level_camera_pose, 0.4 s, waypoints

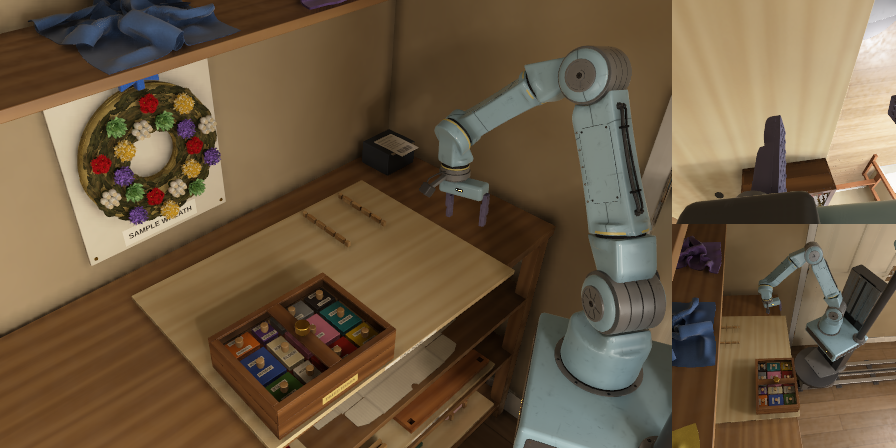R 271 851 1172, 2 99 -17, 79 -12 -60, 72. Camera 1015, 0 60 80, 100 0 0
R568713543502599483579488440072

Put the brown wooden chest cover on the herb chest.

R586722560501600496569497428072
